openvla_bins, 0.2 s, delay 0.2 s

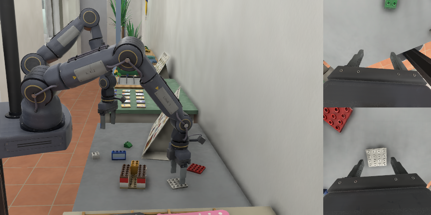R 62 264 1151, -4 96 29, 34 28 -90, 78. L -276 86 1535, -4 96 28, -42 24 -87, 78. Base. Camera 619, 4 -96 -29

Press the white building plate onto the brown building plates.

128 128 128 128 128 128 180 116 118 161 128 104 121 180 128 128 128
